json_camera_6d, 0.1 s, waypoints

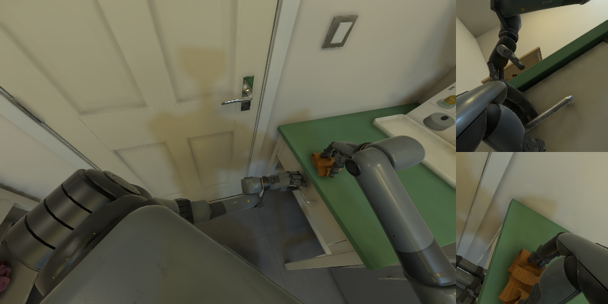R 376 43 566, 1 63 78, 11 -77 62, 73, tips 17 3 126, 27 89 128, 6 95 127, -17 94 125. L 317 152 678, 91 25 33, -42 58 70, 26, tips 17 -26 123, 25 -68 124, 6 -67 124, -14 -66 121. Base. Camera 1337, 0 -63 -78
{"right": {"position": [0.376, 0.043, 0.566], "rotation": [-0.994, -0.085, 0.076, 0.113, -0.774, 0.623], "gripper": 0.073, "thumb": [0.017, 0.003, 0.126], "index": [0.027, 0.089, 0.128], "middle": [0.006, 0.095, 0.127], "ring": [-0.017, 0.094, 0.125]}, "left": {"position": [0.317, 0.152, 0.678], "rotation": [0.018, 0.773, -0.634, -0.415, 0.582, 0.699], "gripper": 0.026, "thumb": [0.017, -0.026, 0.123], "index": [0.025, -0.068, 0.124], "middle": [0.006, -0.067, 0.124], "ring": [-0.014, -0.066, 0.121]}, "base": [0.000, 0.000, 0.000]}

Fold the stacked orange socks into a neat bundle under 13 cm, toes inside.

{"right": {"position": [0.374, 0.060, 0.554], "rotation": [-0.994, -0.085, 0.075, 0.113, -0.773, 0.624], "gripper": 0.096, "thumb": [0.017, -0.013, 0.122], "index": [0.029, 0.105, 0.124], "middle": [0.006, 0.107, 0.124], "ring": [-0.018, 0.105, 0.122]}, "left": {"position": [0.318, 0.153, 0.679], "rotation": [0.020, 0.771, -0.637, -0.417, 0.585, 0.695], "gripper": 0.020, "thumb": [0.017, -0.027, 0.123], "index": [0.025, -0.064, 0.124], "middle": [0.006, -0.063, 0.124], "ring": [-0.014, -0.062, 0.121]}, "base": [0.000, 0.000, 0.000]}
